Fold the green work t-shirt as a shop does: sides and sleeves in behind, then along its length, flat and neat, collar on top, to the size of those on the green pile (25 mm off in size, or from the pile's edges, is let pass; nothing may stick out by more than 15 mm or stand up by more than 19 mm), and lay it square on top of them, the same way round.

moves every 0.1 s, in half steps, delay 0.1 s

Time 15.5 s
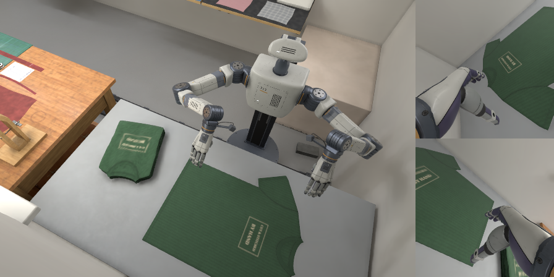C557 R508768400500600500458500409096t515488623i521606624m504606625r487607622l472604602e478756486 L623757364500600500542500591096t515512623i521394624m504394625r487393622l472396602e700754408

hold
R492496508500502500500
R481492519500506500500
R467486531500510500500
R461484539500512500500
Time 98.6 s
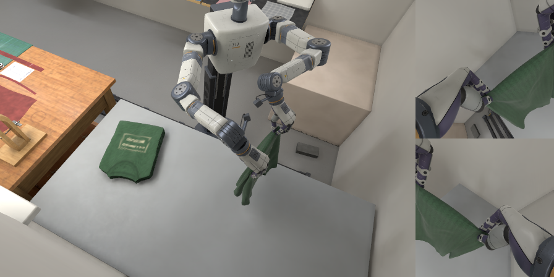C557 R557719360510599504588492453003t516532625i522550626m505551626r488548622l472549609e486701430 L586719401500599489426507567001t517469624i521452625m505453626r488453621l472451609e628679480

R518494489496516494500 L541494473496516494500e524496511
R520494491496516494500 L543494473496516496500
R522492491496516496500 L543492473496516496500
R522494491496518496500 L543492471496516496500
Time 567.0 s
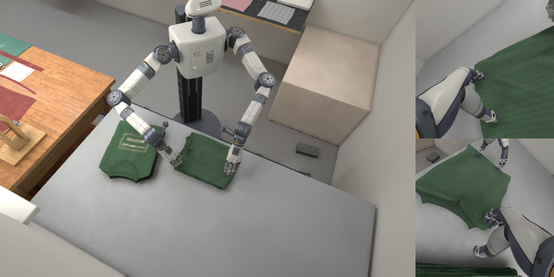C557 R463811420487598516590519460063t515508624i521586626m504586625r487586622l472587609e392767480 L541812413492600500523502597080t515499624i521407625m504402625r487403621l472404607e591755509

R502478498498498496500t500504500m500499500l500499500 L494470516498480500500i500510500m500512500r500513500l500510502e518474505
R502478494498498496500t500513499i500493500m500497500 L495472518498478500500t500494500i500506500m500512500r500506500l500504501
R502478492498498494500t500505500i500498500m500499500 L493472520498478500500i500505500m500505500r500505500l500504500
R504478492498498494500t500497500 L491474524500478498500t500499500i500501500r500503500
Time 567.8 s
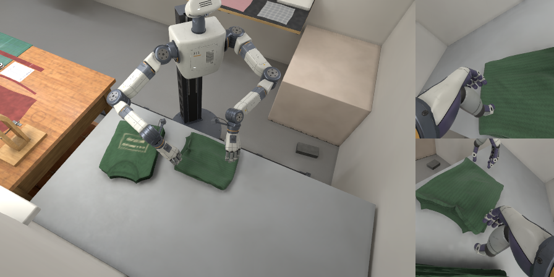C557 R465802417493599513592511462057t515510624i521583626m504583625r487584622l472586609e393766478 L538801423494600495492504600055t515487624i521418625m504415625r487416621l472414609e596748511

R514484486498498494500 L483484532498476498500
R516488488498498494500 L481486533500474498500
R518490487498498494500 L479488535500474498500
R520490487498498494500 L477492533500476500500e484492488
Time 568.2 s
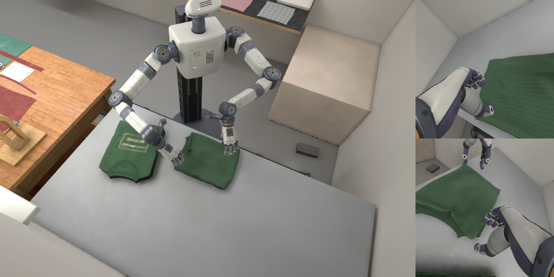C557 R468800414497599511593507464058t515510624i521583626m504583625r487584622l472586609e396767476 L535798429496600493474506596058t515490624i521417625m504417625r487416621l472414609e595747510

R522492487498498496500 L477494533498476500500
R522496487498498496500 L477496533498476498500
R522498489498498494500 L475498533500474498500
R522498489498498494500 L475500531500474498500
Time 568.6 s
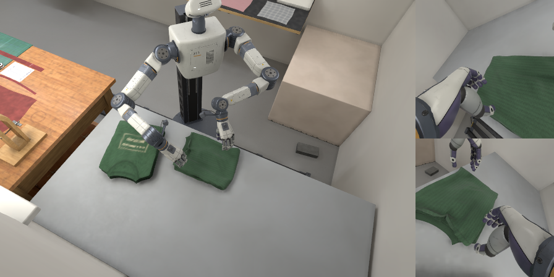C557 R473798412500600510594503465058t515510624i521583626m504583625r487584622l472586609e399768474 L530797436498600491457507590058t515490624i521417625m504417625r487416621l472414609e591747507

R522498489496498494500 L473500529500476500500
R524498491498498496500 L473500529500478500500
R522500493498498496500 L473500527498476498500
R522500493498498494500 L471502525498476498500e462502483
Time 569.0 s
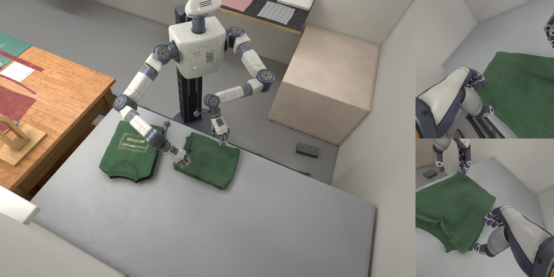C557 R478798410503600508594499466058t515510624i521583626m504583625r487584622l472586609e402769473 L525797442500599490442508581058t515490624i521417625m504417625r487416621l472414609e585749505

R520502493498498494500 L471504523500478498500e464502485
R520500493498498496500 L473502521500480500500e466502487
R522502495498498496500 L475504521500480500500e466510489
R520500495498498496500 L477504519500480500500
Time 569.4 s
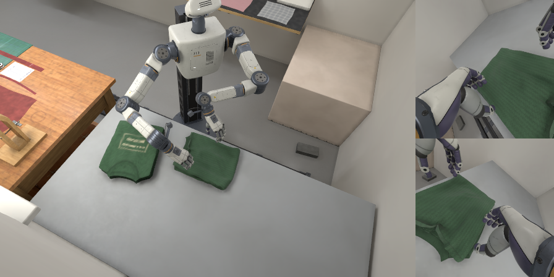C557 R482798408507600507595496468058t515510624i521583626m504583625r487584622l472586609e405771471 L519797447502599489431509571058t515490624i521417625m504417625r487416621l472414609e578749502

R518502497498498496500 L474504517500480498500
R516500498498498496500 L474502515498482498500
R518502497498500496500 L474504515498482498500
R516500498498500496500 L478504513498484500500
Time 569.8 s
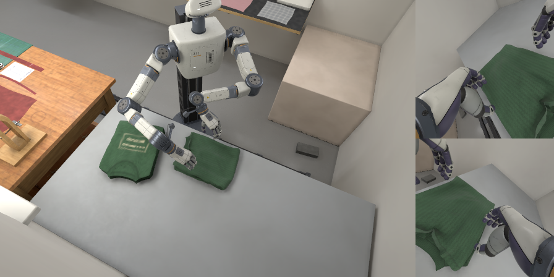C557 R486798408510599505595493469058t515510624i521583626m504583625r487584622l472586609e407772471 L514798450504599488422511561058t515490624i521417625m504417625r487416621l472414609e570752500

R516500500498498496500 L480504511500486500500
R512500500 L482502509500488500500e470496493
R512500500500500498500 L484502508500488500500e476486493
R506500500500500498500 L490500504
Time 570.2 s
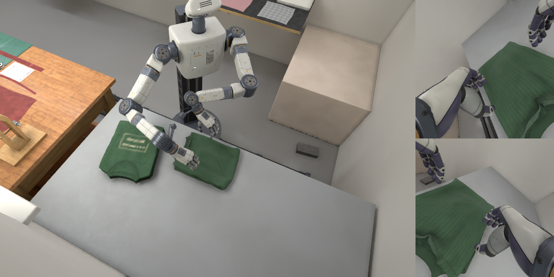C557 R489798407511599505595491470058t515510624i521583626m504583625r487584622l472586609e409773470 L510798452505599488416511554058t515490624i521417625m504417625r487416621l472414609e564752499

hold
hold
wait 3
L498500500
hold
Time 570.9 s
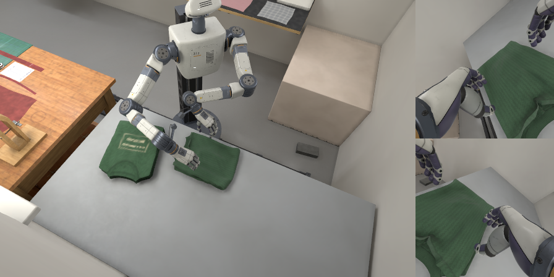C557 R489798408512599505595490470058t515510624i521583626m504583625r487584622l472586609e409773470 L510798452505599488416511553058t515490624i521417625m504417625r487416621l472414609e564751499

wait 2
B497497500
B488489500
B476479500
B469473500
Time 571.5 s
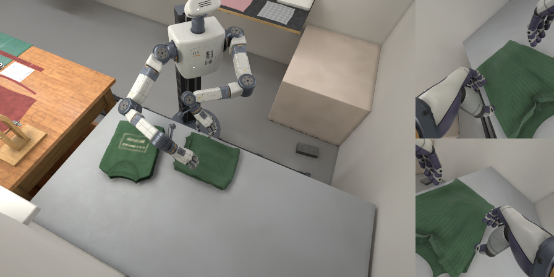C557 R484799410511599505595491470058t515510624i521583626m504583625r487584622l472586609e403773473 L505799454505599489416510553058t515490624i521417625m504417625r487416621l472414609e558751501

R492496504 B470474500
B480482500
hold
hold
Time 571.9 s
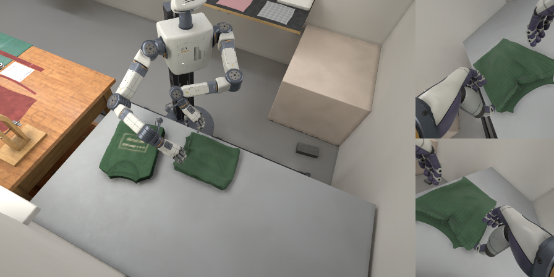C557 R471798416513599504595489470058t515510624i521583626m504583625r487584622l472586609e392773478 L492798460506599488416511553058t515490624i521417625m504417625r487416621l472414609e547751506

L508504496
hold
hold
hold
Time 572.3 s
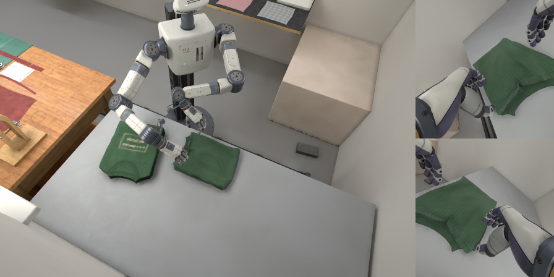C557 R473798415512599505595490470058t515510624i521583626m504583625r487584622l472586609e393773478 L494799460505599488416511553058t515490624i521417625m504417625r487416621l472414609e548751506

hold
hold
hold
hold
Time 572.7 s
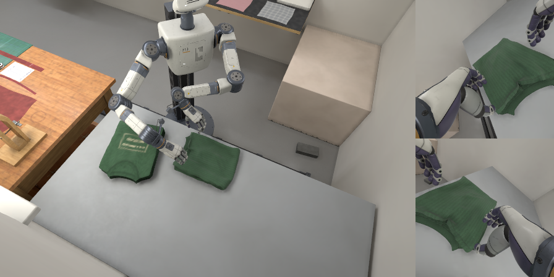C557 R473798415512599505595490470058t515510624i521583626m504583625r487584622l472586609e393773478 L494799459505599488416511553058t515490624i521417625m504417625r487416621l472414609e548751506

R502508500 L500508500
R504516498500500502500 L504516498500500502500
R506524498 L506524498502500504500
R508526496502500504500 L506526498
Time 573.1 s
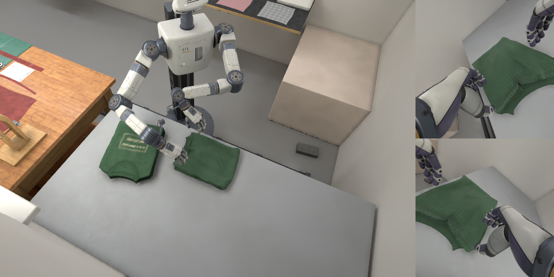C557 R474801415511599505595491470058t515510624i521583626m504583625r487584622l472586609e394774478 L494801459504599489416509553058t515490624i521417625m504417625r487416621l472414609e548753506

R508532496 L506530496502500504500
R508532496502500504500 L508532496
R508534498 L508534496502500504500
R510532498500500504500 L508532498
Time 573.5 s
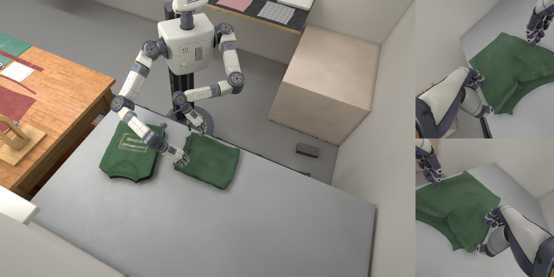C557 R475808414509599506595493470058t515510624i521583626m504583625r487584622l472586609e396776477 L495808459502599490415507553058t515490624i521417625m504417625r487416621l472414609e550757508

R508532498 L506530498500500504500
R508530496500502504500 L506528498500500504500
R506526496 L506524498502500504500
R506520498500500502500 L504520498e504504502
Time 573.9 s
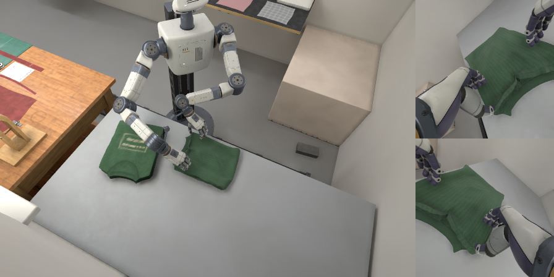C557 R477814413506600506595496469058t515510624i521583626m504583625r487584622l472586609e399778477 L496814458499600491415504553058t515490624i521417625m504417625r487416621l472414609e551760509

L502512498
R502504500
R500500500
hold
hold
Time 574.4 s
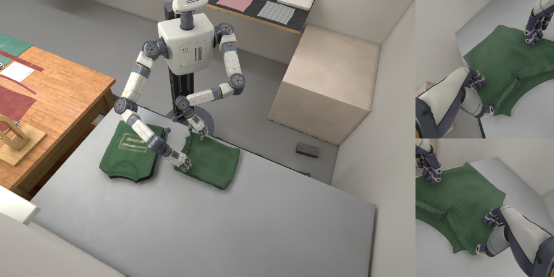C557 R477815413506600506595496469058t515510624i521583626m504583625r487584622l472586609e399778477 L497815458499600491415504553058t515490624i521417625m504417625r487416621l472414609e551760509

R500502500 L500504500
R500506500502500500500 L502508500
R500510498 L502512500
R500512498 L502512500
R500512500 L500512500500500502500
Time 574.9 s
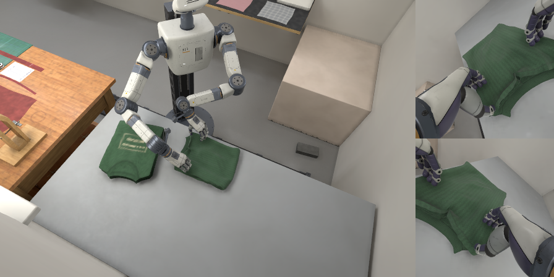C557 R477817413506600507595496469058t515510624i521583626m504583625r487584622l472586609e400779477 L497817458499600491415504553058t515490624i521417625m504417625r487416621l472414609e551761509

R500512500 L500512500
R500512500 L500512500
R500512500 L500512500
R500512500 L498512500
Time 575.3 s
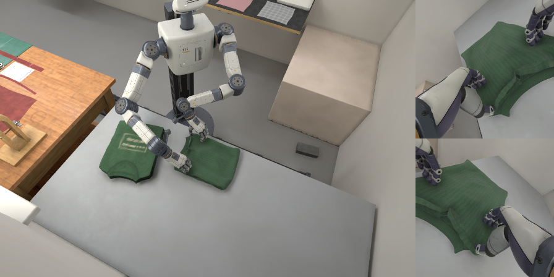C557 R477819413506600507595496469058t515510624i521583626m504583625r487584622l472586609e400780478 L497819458498600491415503553058t515490624i521417625m504417625r487416621l472414609e551762509

R500512500 L498512500e498518506
R500514500 L500516500500500500500m500499500e498524508
R500500500 L502500500e502494498
R500498498m500501501 Lm500500501
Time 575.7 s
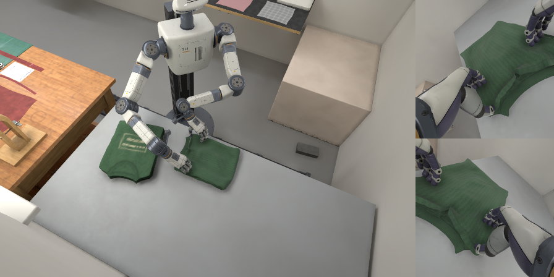C557 R477820413507600507595496469058t515510624i521583625m504583625r487584622l472586609e400780478 L497820458498600491415504553058t515490624i521417625m504416625r487416621l472414609e551764510

L500500498
R500502500
hold
hold
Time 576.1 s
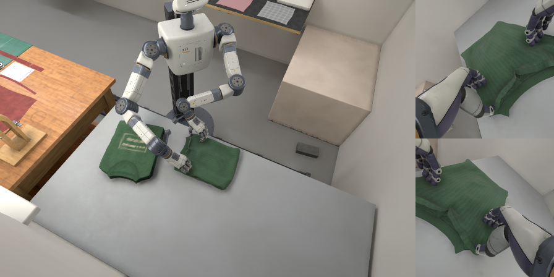C557 R477819413506600507595496469058t515510624i521583626m504583626r487584622l472586609e400780478 L497819458498600491415503553058t515490624i521417625m504417625r487416621l472414609e551762509

L500504498t499500500
R500506500 L500504500
L500506500
R500508500
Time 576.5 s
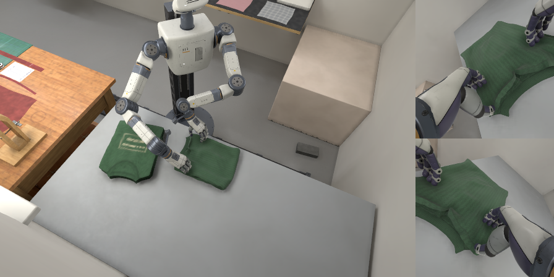C557 R477820413506600507595496469058t515510624i521583626m504583626r487584622l472586609e400780478 L497820458498600491415503553058t515490624i521417625m504417625r487416621l472414609e551763509

Rm501500499
R500508500 L500506500
R500508500i501500499 L500508498
R500508500
R500510500m500500501
Lt501500500
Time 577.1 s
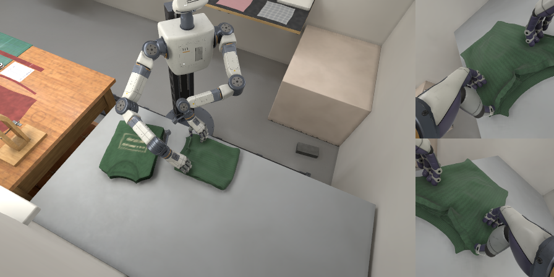C557 R477820413507600507595495469058t515510624i522583624m505583625r487584622l472586609e400780478 L497820458498600491415504553058t515490624i521417625m504417625r487416621l472414609e551763509

Ri500500501
hold
Rt499500501
Rm499501501
hold
Rt500504500i500495500m500496500r500495500l500496500 Lt500495500i500505500m500504500r500505500l500506500
R498510500t500503499m500495500 L498508500m500505500l500507500
R496512502i500495500m500495500r500495500l500496500 L496508502i500505500r500505500l500506500
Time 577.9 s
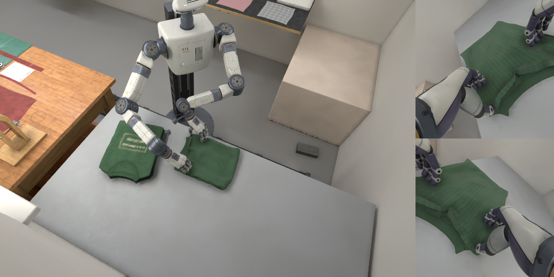C557 R477820413507600506595495469054t515512625i521581625m504581625r487580622l473583610e400780478 L497820458498600491415504553053t515487624i521420625m504418625r487420621l472419609e551763509

R492512502502500504500t500504500i500495500m500495500r500495500l500496500 L494508502t500496500i500505500m500505500r500505500l500507500
R490510502t500504500i500495500m500495500r500495500l500496500 L494508502t500496500i500505500r500505500l500507500
R490512502t500504500i500495500m500495500r500495500l500496500 L494508502t500496500i500505500m500505500r500505500l500506500
R490512502t500504500i500495500m500495500r500495500l500496500 L492508504t500496500i500505500r500505500l500506500
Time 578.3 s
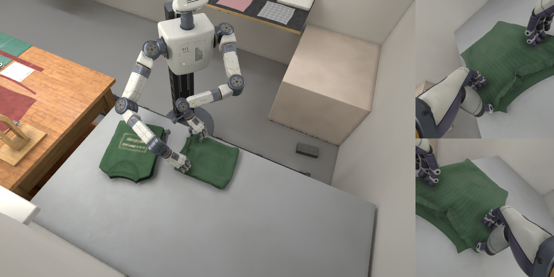C557 R477820414507600507595496469046t515516624i521578625m504577625r488575622l472578609e399780479 L496820458498600490415504553046t515484624i521424625m504421625r487426621l472427609e550763509

R490512502t500504500i500495500m500495500r500495500l500496500 L492508504t500496500i500505500m500504500r500505500l500505500
R490512502t500504500i500495500m500495500r500495500l500496500 L492508502t500496500i500505500m500504500r500505500l500505500
R490512502t500505500i500495500m500495500r500494500l500496500 L492510502t500501500i500505500m500499501r500505500l500505500
R490512502i500495500m500495500r500494500l500496500 L492508502i500506500r500505500l500505500
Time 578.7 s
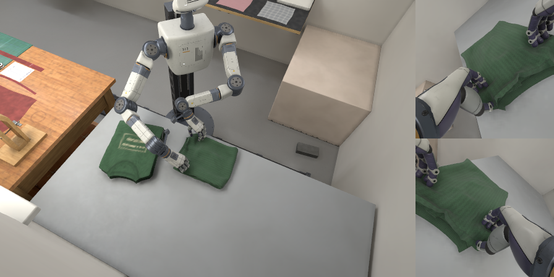C557 R475820414507600506595496469039t515520624i521574625m504573625r488569622l472573609e398780479 L495820459499600490415504553041t515481624i521428626m504422625r487432621l472433609e549763509

R490512502t500505500i500495500m500495500r500494500l500495500 L492508504i500506500r500505500l500505500
R490514500t500505500i500495500m500495500r500494500l500495500 L492508504i500507499r500505500l500505500
R490514500t500505500i500494500m500495500r500494500l500495500 L492510502i500508499r500505500l500504500
R490512502t500506500i500494500m500495500r500494499l500494500 L492508502r500505500l500505500
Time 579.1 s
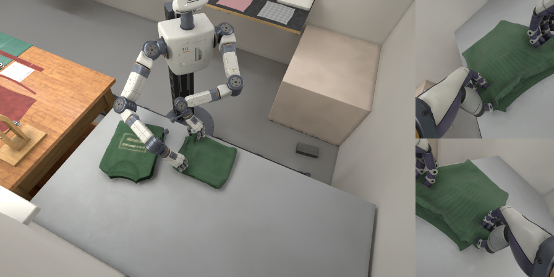C557 R474820414507600507595496469031t515524625i521571626m504568625r487563622l472567610e397780479 L494820460499600490415504553042t515483624i521432626m504421625r487438622l472439609e549764509

R488512502t500506500i500493500m500495500r500493499l500494500 L492508502i500506500r500505500l501505500
R488514502t500506500i500493500m500494500r500494499l500494500 L490510504i500506500r500505500l501505500
R490514502t499507499i500492499r500495500l500494500 L490508504i500507500r500505500l500505500
R490514502t499508499i500491499m500494499r500495500l500494500 Li500509499r500505500l500504500
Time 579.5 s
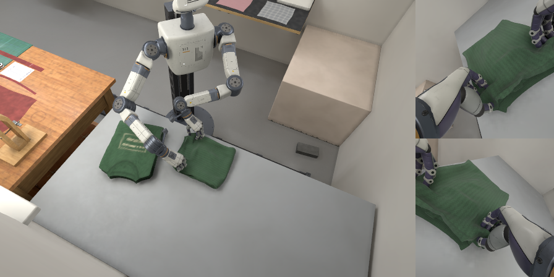C557 R473820415507600507595496469022t516528625i521566626m504564626r487557622l472560610e396780480 L493820461499600490415504553040t515483624i521436627m504421625r487443622l473445609e548764509

R490514500t499508499i500497499m500494499r500494500l500494500 L492510502t501484498i500510497m500504500r500492500l500490500
R490512500m500494499r500494499l501494500 L492508502t502467492i499518493m500509498r500492500l500488500
R490512500t500502499m500495500r500493499l501494500 Lt504455483i498524489m500513497
Rm500494499l501495499 Lt504465484i498522490m500513497r501500500l500499500
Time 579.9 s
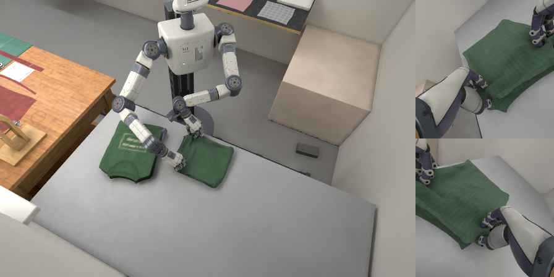C557 R472820415506600507595496469017t515530625i521565626m504560626r487552622l472552610e395780480 L492820461498600491415504553010t516462621i523446623m504428624r487437622l472436609e547764509

Rt501517495i499492498m500496498r501504499l500506499 L498508500t503473487i496519492m500510498r500504500l500503500
Rt503533488i499484495m500493496 Li492518493m500508499r500505500l500505500
Rt505544478i499478491m501490495 Lt505475488i494521492m500508499r500505500l500505500
Lt506474486i495523490m500509498r500505500l500505500
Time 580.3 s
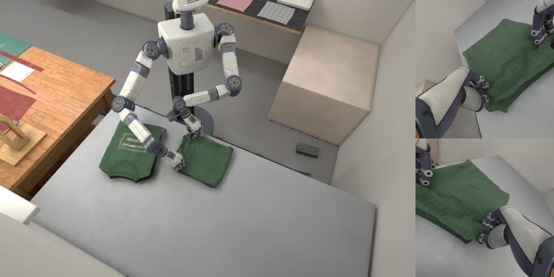C557 R471820415506600507595496469004t517540623i521558624m504558625r488556621l472558609e395780481 L491820461498600490415504553002t513457620i523446625m504435623r487441622l472440609e547764509

Rm500489495r500499500l500499500 Lt507473486i496525489m500509498r500505500l500505500
Ri499482492 Li497526488m500509498r500505499
Ri498481492m500488495 Lt508472485i497527488r500504499l501503500
Rt503534480r500498500 Lt508470484i496527487m500509497r500504499l501503500
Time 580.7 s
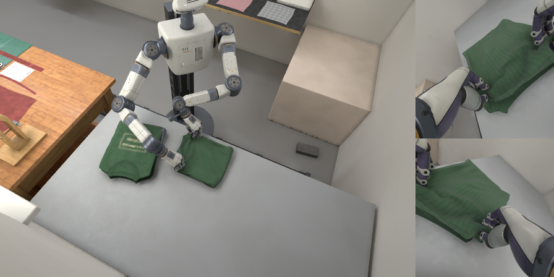C557 R471820416506600507595497469003t517541622i522559624m503558625r488556622l472557609e395780481 L491820461498600490415504553000t512458621i522448626m504438624r487446622l472445609e547764509

Rl500499500 Li496527486r500504500
Rm501488495 Lt508468483m501509497l500503500
Lr501503500
hold
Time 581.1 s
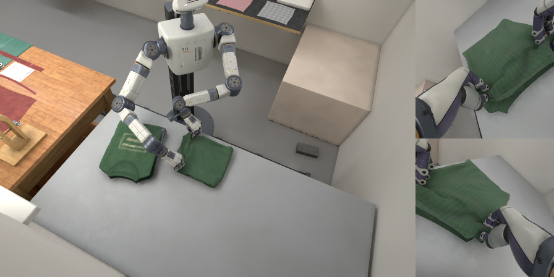C557 R471820416506600507595497469002t516542622i518559624m503558625r488555622l472556609e395780481 L491820461498600490415503553000t512457621i522448626m505438624r487449623l472449609e547764509

Lm500510496r500503499
hold
Lr500502499
Lt508468482
hold
R500508496 L500508498
R500502496 L502502498
R500496496i502480492 L502496498
R502488496 L502488498
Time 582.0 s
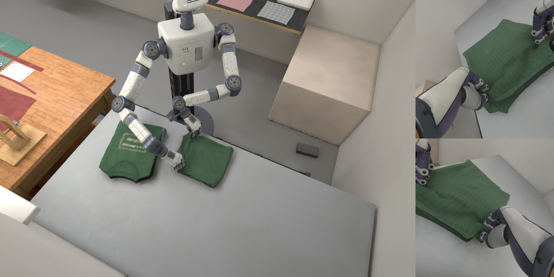C557 R471819415505600507595497469002t516542622i519560625m503558625r488555622l472556609e395779480 L491819461498600491415503553000t512457621i522447626m504439624r487450622l472449609e547764509

R502482496 L502482498
R502476498t504533481m501487494 L504478500l500501500
R502476500 L504476500r500501500
R502476498i497479491 L504476500
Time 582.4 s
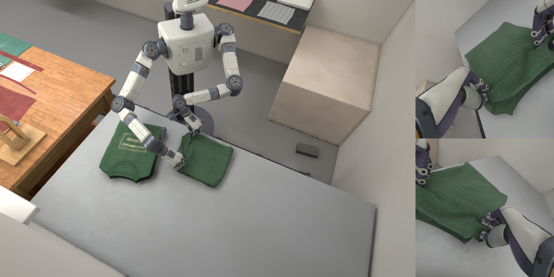C557 R472815415505600507595497469001t517543622i523560625m503559626r488554622l472556609e395778479 L492815461498600491415503553000t511457621i522448626m504439624r487451622l472450609e548762509

R502476498r500498500l500499500 L502476498
R502478498t504533481m501486494 L502478498
R502482500 L502480498
R502484498 L502484500
